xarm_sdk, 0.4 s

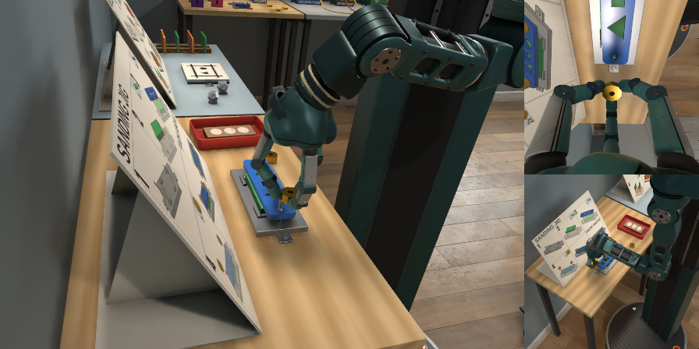R 159 -292 95, 1 0 -100, 26 97 0, 23, tips 0 -20 152, 18 10 152, -16 9 152. Base. Camera 673 -388 432, -86 8 -51, 5 100 9
arm.set_servo_cartesian([158.9, -292.3, 95.3, 179.9, 0.4, 164.9])
arm.set_gripper_position(132)
arm.move_thumb(0.0, -20.1, 151.9)
arm.move_index(17.6, 10.2, 152.4)
arm.move_middle(-16.2, 9.4, 152.2)
base.move(0.0, 0.0, 0.0)

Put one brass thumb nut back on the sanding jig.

arm.set_servo_cartesian([121.1, -296.6, 102.3, 180.4, 0.3, 175.7])
arm.set_gripper_position(45)
arm.move_thumb(0.0, -7.9, 146.2)
arm.move_index(0.2, 0.5, 143.0)
arm.move_middle(-0.3, 0.4, 143.9)
